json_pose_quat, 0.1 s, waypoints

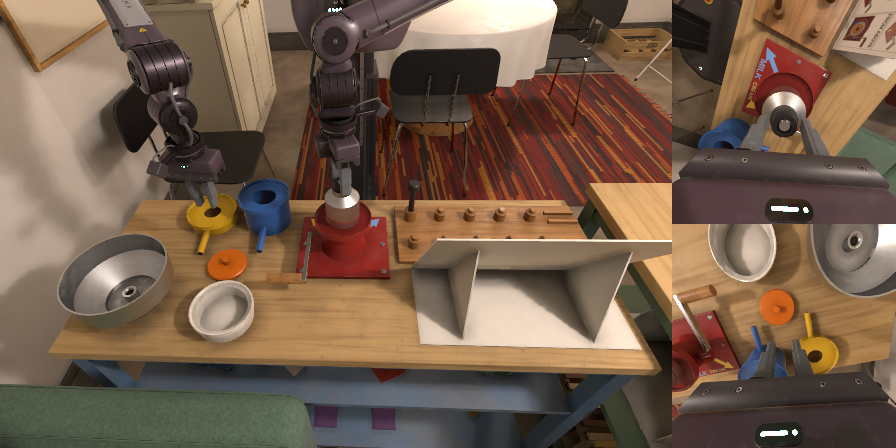R 463 -334 170, 0 0 -100, -20 -98 0, 22. L 447 -43 197, 0 1 -100, 96 29 0, 48. Base. Camera 1072 -38 691, -71 -2 -70, 1 100 -4
{"right": {"position": [0.463, -0.334, 0.170], "rotation": [0.000, -0.995, 0.100, -0.002], "gripper": 0.022}, "left": {"position": [0.447, -0.043, 0.197], "rotation": [0.003, -0.596, -0.803, -0.003], "gripper": 0.048}, "base": [0.000, 0.000, 0.000]}

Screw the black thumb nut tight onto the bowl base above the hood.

{"right": {"position": [0.463, -0.334, 0.171], "rotation": [-0.001, -0.995, 0.098, -0.004]}, "left": {"position": [0.448, -0.043, 0.198], "rotation": [0.004, -0.530, -0.848, -0.002]}, "base": [-0.001, 0.000, 0.000]}
